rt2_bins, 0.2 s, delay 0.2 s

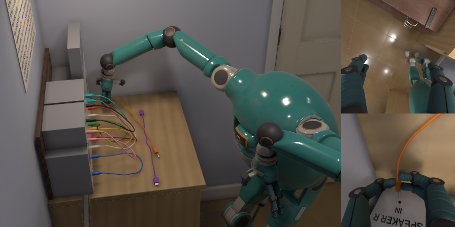R 403 -723 42, 4 -24 -97, 41 89 -21, 5, tips 0 -13 129, 12 8 130, -12 11 131. L 366 311 262, 0 0 -100, 0 -100 0, 126, tips 0 75 145, 12 -74 147, -12 -74 147. Base. Camera 1128 1046 1305, -43 -69 -58, -85 53 -1

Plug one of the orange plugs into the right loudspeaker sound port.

0 128 128 128 128 128 129 255 128 128 128 128 128 128 128 128 128 128 128 128 128 128 128 0 128 128 128 128 128 128 128 128 128 128 128 128
